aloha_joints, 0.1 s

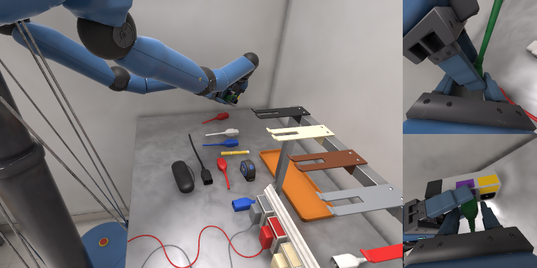R joints 8 52 45 27 -93 148, 726 -207 946, 11 44 -89, 46 -82 -35, 48. L joints -28 43 44 28 -30 82, 742 -194 941, 63 -60 -48, -61 0 -79, 59. Torso joints 681. Base. Camera -264 -654 1441, 71 43 -56, 53 -85 1
[-0.488, 0.745, 0.772, 0.493, -0.520, 1.431, 0.63, 0.143, 0.899, 0.777, 0.468, -1.615, 2.583, 0.51, 0.681, 0.000, 0.000, 0.000]

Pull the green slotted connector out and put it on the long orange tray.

[-0.488, 0.741, 0.779, 0.490, -0.521, 1.432, 0.52, 0.140, 0.900, 0.768, 0.468, -1.602, 2.582, 0.51, 0.682, 0.000, 0.000, 0.000]
